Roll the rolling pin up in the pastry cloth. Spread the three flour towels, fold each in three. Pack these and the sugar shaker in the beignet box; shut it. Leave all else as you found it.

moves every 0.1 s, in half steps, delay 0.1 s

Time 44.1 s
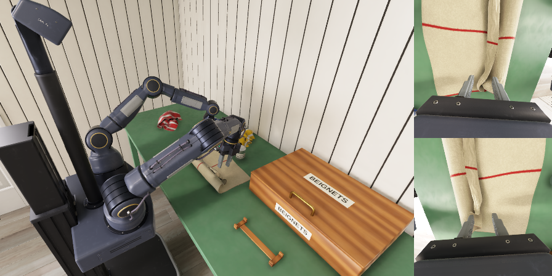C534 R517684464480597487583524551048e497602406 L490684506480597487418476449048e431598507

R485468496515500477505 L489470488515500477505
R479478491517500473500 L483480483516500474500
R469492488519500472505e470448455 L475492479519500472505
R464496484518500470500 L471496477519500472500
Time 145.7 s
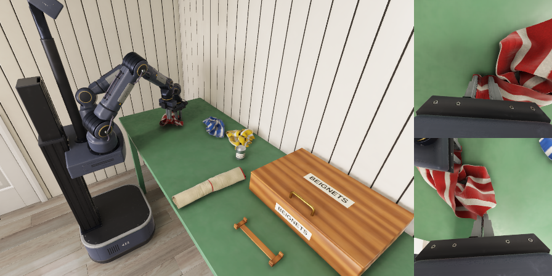C534 R435676574500600500584500446002e414573513 L444701616500600500428500430023e378600610

hold
L497506500500500500493
hold
hold
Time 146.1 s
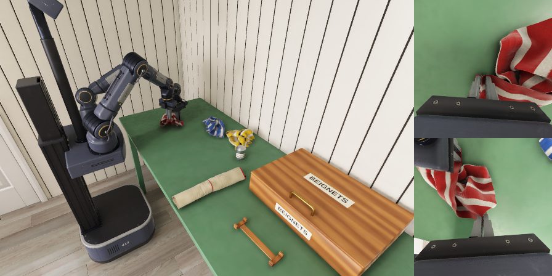C534 R435676574500600500584500446002e414573513 L444701616501600500428500430011e378600610

hold
L496506498500500500497
hold
L496506498501502502497
hold
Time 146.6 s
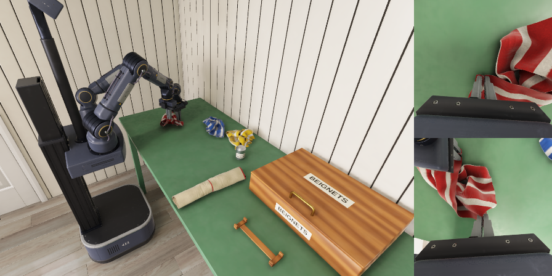C534 R436676574500600500584500446002e414573513 L444701616501600500428500430006e378599610

L496506498498500501500
hold
L496506498500500500497
hold
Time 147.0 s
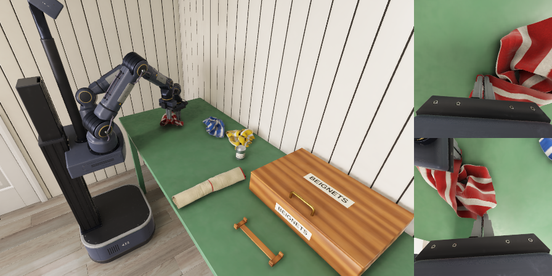C534 R435676574500600500584500446002e414573513 L444701616500600500428500430003e378600610

hold
hold
R499496498 L496496498
L496486498
R497494500 L499476498
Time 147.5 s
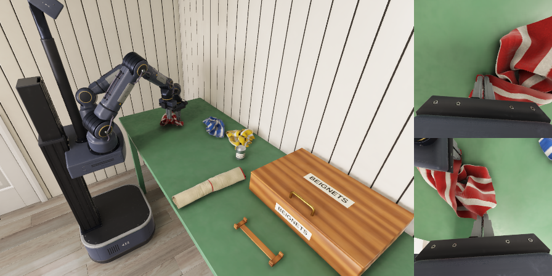C534 R436676574500600500584500446002e414573513 L444700616500600500428500430003e378599610

R497494500 L499472498
L499472498
R500494500 L497472500500498500500
R505490496500506500500 L489468505500488500500
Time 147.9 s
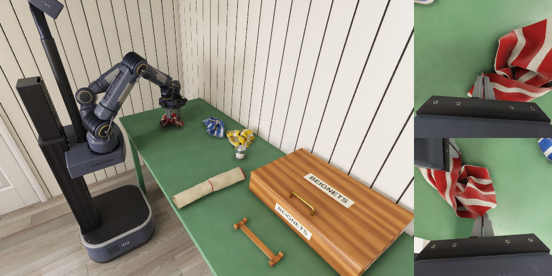C534 R436675574500600500584500446002e414573513 L444695616500600500428500430003e376597610

R509486491500510500500 L481462508500476500500
R510482490500512500500 L478456511500470500500
R512482489500512500500 L478456511500470500500
R513482491500512500500 L478458511500470500500
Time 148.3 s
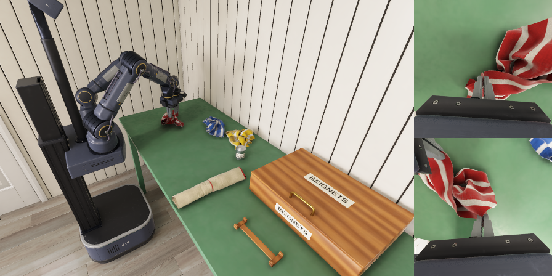C534 R438672573500600500580500440002e413572511 L441686618500600500442500419003e373591609

R513484491500512500500 L478458511500468500500
R511484492500512500500 L480458510500470500500
R513482491500512500500 L478456511500470500500
R513482491500512500500 L477458512500470503500
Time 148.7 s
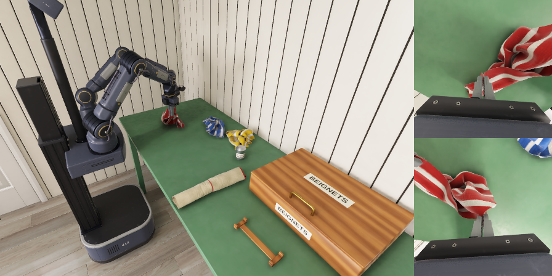C534 R441669571499600500574500433002e413571509 L436677621501600500462500408003e367584609

R511484492500512500500 L478460511498470501500
R511486495502512499500 L477466509500466500500
R510486497502510499500 L473474507500466500500
R512486499499510498500 L472480503500466500500
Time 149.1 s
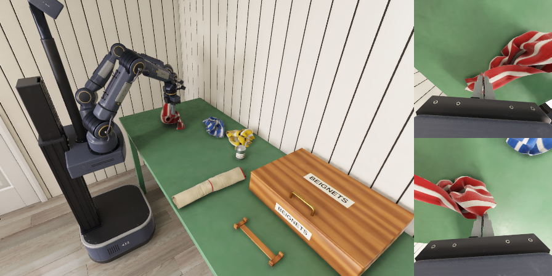C534 R444665570500600500568500427002e412570508 L431670623500600500485500401003e362578608

R513488498499510498500 L472482505500466500500
R513488498500510500500 L472480505500466500500
R512488499500508500500 L472480505501466502500
R512488499500508500500 L474480504501466502500
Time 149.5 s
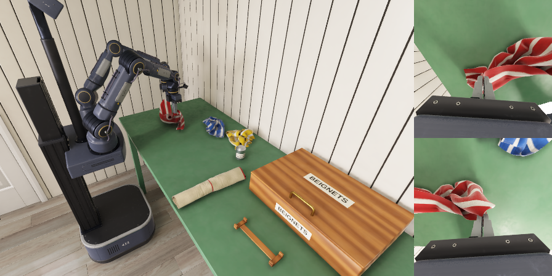C534 R447663570500600500563500422002e412570508 L426666624500600500511500401003e357574606

R512488499500510500500 L472480505500466500500
R510488497500510500500 L471480504500464500500
R512486499500510500500 L471478504500464500500
R513486498500510500500 L474480504500466500500
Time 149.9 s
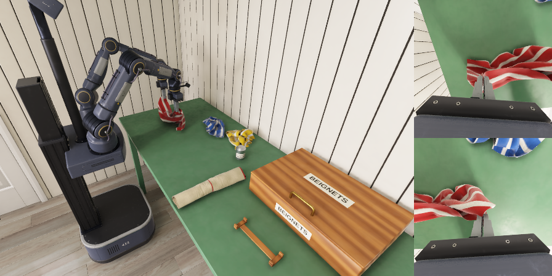C534 R449660570500600500557500418002e412570508 L420662626500600500537500407003e353570604

R512488496500508500500 L475482506500468500500
R506494498 L484488502500482500500
R500498500500502500500 L493494500500494500500
L499498498
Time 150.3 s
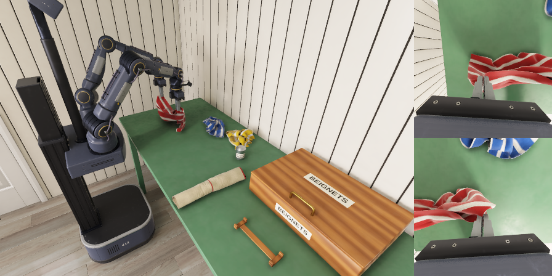C534 R452659569500600500553500415002e413570508 L416659627500600500553500415003e349567603

R499498498
hold
hold
L499498498
hold
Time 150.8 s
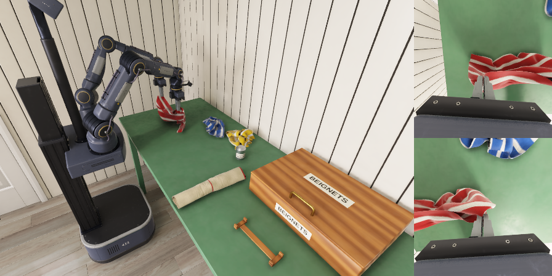C534 R452659569500600500553500415002e413570508 L416659627500600500553500415003e349567603

hold
L499498498
hold
R497486502 L497484502
R495462504 L491462509
R493444507 L488444514
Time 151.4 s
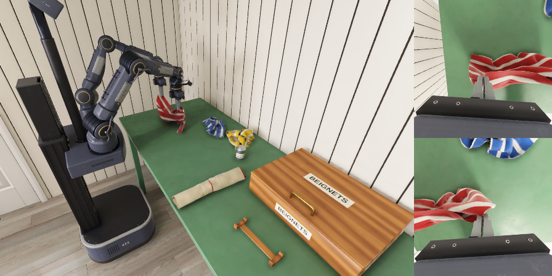C534 R452657570500600499553500415002e413570508 L416656627500600500553500415003e348566603

R492440506 L486440515
R495442506 L489442515
R495442506 L489444515
R493440507 L489442515
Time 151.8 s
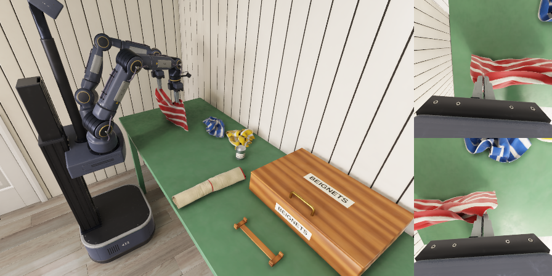C534 R450643572500600500553500415002e409567507 L413642631500600500553500415003e342564603

R493440507 L488440514
R493442507 L488442514
R492442506 L489440515
R492444506 L488444514
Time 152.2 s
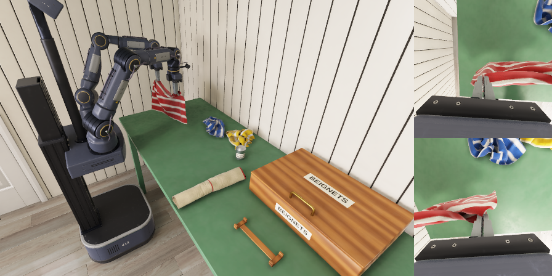C534 R449630574500600500553500415002e407566508 L411630635500600500553500415003e339562603

R495442506 L488442514
R496454505 L491454511
R496480501 L495478504
R497496500
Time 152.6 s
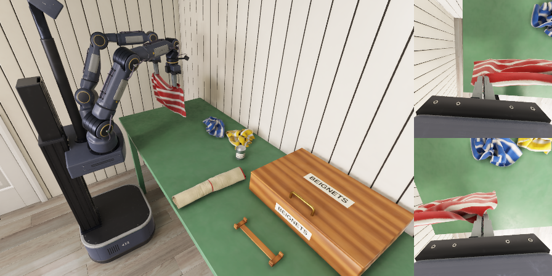C534 R448621575500600500553500415002e406566509 L409621637500600500553500415003e338562603

hold
hold
hold
hold
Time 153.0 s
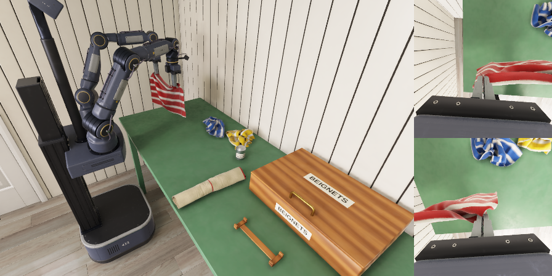C534 R448621575500600500553500415002e406566509 L409621637500600500553500415003e338562603

hold
hold
hold
hold
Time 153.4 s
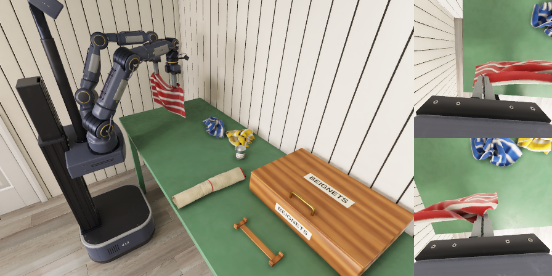C534 R448621575500600500553500415002e406566509 L409621637500600500553500415003e338562603

hold
hold
hold
hold
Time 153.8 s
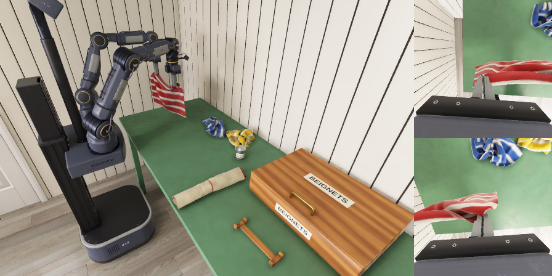C534 R448621575500600500553500415002e406566509 L409621637500600500553500415003e338562603

hold
hold
hold
hold
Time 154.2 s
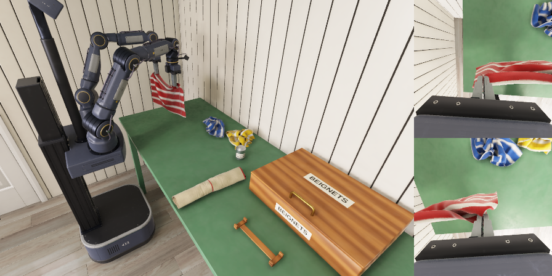C534 R448621575500600500553500415002e406566509 L409621637500600500553500415003e338562603

hold
hold
hold
hold
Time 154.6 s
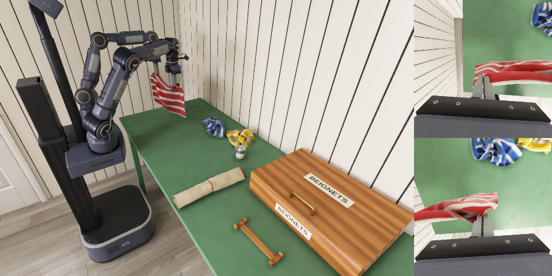C534 R448621575500600500553500415002e406566509 L409621637500600500553500415003e338562603

hold
hold
hold
R474498484 L473500487
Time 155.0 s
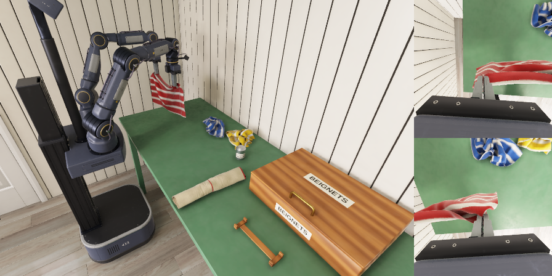C534 R448621575500600500553500415002e406566509 L409621637500600500553500415003e338562603

R450500472 L450500475
R438498466 L439498467
R442500468 L439500467
R443502469 L443502469
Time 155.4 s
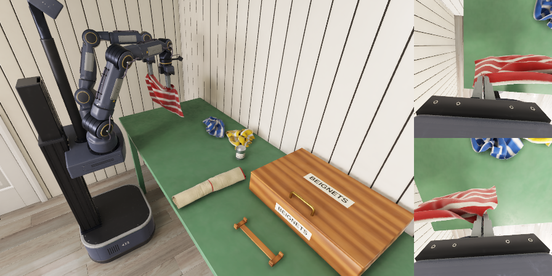C534 R439621570500600500553500415002e402562502 L400621632501600500553500415003e329559601

R442502468 L443502469
R444500467 L443502469
R443500469 L442500468
R442502468 L442500468
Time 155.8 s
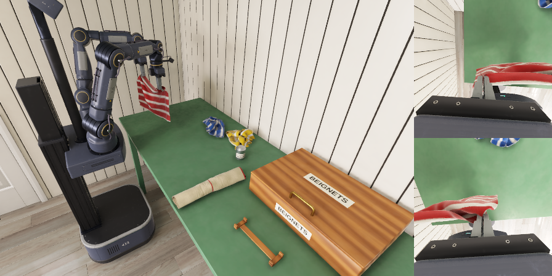C534 R427622563500600500553500415002e396558493 L387622626501600500553500415003e315556599

R442502468 L442500468
R444500467 L442502468
R442500468 L441502469
R442500468 L441500469
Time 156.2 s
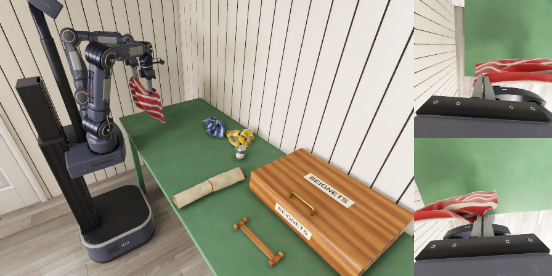C534 R413623556500600500553500415002e389555482 L373623618500600500553500415003e298557597

R442502468 L442500468
R443502469 L443502469
R443500469 L443502469
R442500468 L442500468
